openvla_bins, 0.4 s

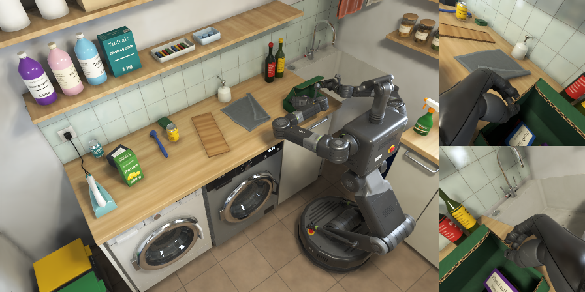R 661 -393 2072, -70 4 71, 52 -64 56, 1, tips 15 41 125, 25 58 126, 6 56 125, -10 43 56, -22 42 51. L 476 -301 2004, -3 -29 96, 99 -11 0, 1, tips 16 -40 124, 25 -57 127, 7 -55 126, -10 -43 56, -22 -41 51. Base. Camera 1401, -8 -69 -72

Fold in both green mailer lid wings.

134 147 137 128 128 128 0 129 127 128 128 128 128 128 128 128 128 128 128 128 128 128 134 146 137 128 128 128 0 128 128 128 128 128 128 128 127 129 128 128 128 128 128 128 128 128 128
